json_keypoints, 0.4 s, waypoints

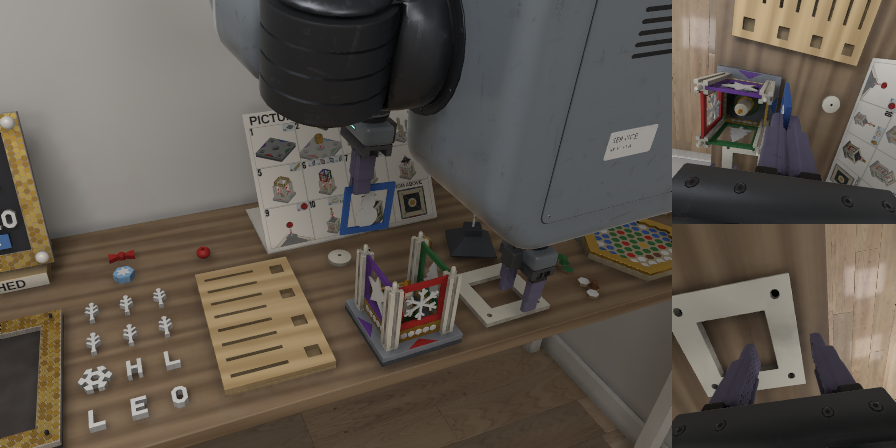R 244 -233 47, 0 0 -100, -100 1 0, 56. L 378 42 269, 1 8 -100, 100 -2 0, 5. Base. Camera -377 420 749, 76 -34 -55, -40 -92 2
{"right": {"points": [243.9, -232.9, 166.7, 281.8, -233.4, 46.8, 206.2, -232.4, 46.7]}, "left": {"points": [377.4, 33.0, 388.4, 390.5, 42.0, 268.8, 365.6, 42.4, 268.7]}, "base": [0.0, 0.0, 0.000]}

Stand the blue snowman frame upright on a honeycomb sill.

{"right": {"points": [243.5, -232.7, 166.7, 281.6, -233.0, 46.7, 205.5, -232.1, 46.7]}, "left": {"points": [348.3, -9.4, 395.9, 358.8, 1.0, 276.4, 338.8, 1.4, 276.4]}, "base": [-0.1, 0.1, 0.000]}
